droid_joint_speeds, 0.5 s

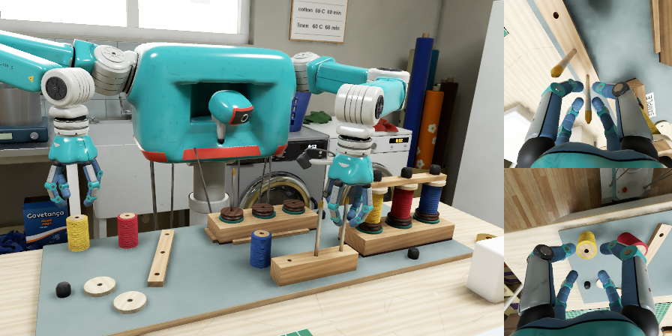R joints 56 97 -62 137 91 -76 19, 301 -368 125, 0 0 -100, 81 58 0, 50, tips 0 -32 123, 32 0 123, 0 32 123, -32 0 123. L joints 84 28 -72 67 -92 89 -104, 541 97 123, -1 0 -100, -94 -35 1, 22, tips 0 18 123, 18 0 123, 0 -18 123, -18 0 123. Torso joints 485. Base. Camera 1123 -358 422, -88 39 -28, 39 92 5

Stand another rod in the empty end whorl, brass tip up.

[0.00, 0.00, 0.00, 0.00, 0.00, 0.00, 0.00, 0.60, 0.000, 0.000, 0.000, 0.000, 0.000, 0.000, 0.000, 0.000, 0.000, 0.000, 0.000, 0.000, -0.10, -0.05, -0.06, -0.05, -0.07, -0.12, -0.02, 0.83, 0.000, 0.000, 0.000, 0.000, 0.000, 0.000, 0.000, 0.000, 0.000, 0.000, 0.000, 0.000, 0.000, 0.000, 0.000, 0.000]
